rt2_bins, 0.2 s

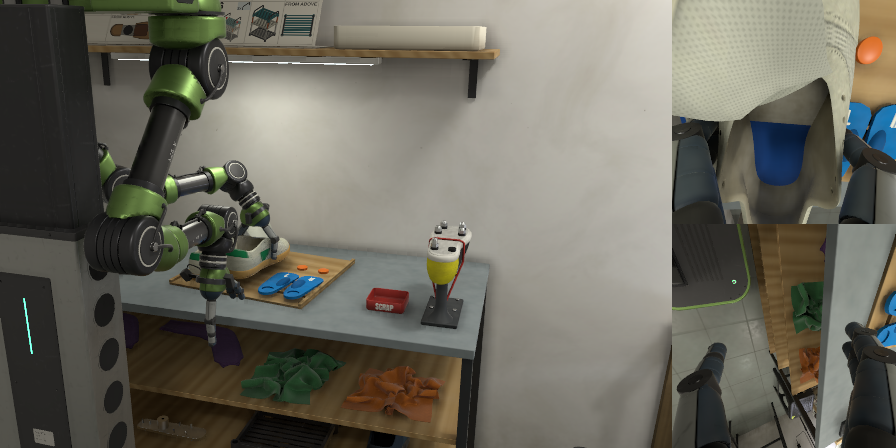R 181 -221 861, 37 0 -93, 93 0 37, 126, tips 0 -75 146, 12 74 147, -12 74 147. L 584 -134 874, 7 -1 -100, -13 -99 0, 95, tips 0 54 145, 12 -60 147, -12 -56 147. Base. Camera -1060 -845 1498, 92 26 -29, 28 -96 1

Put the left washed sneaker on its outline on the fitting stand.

0 128 128 128 128 128 128 0 128 128 128 128 128 128 128 128 128 128 128 157 128 128 128 93 128 128 128 128 128 128 128 128 128 128 128 128
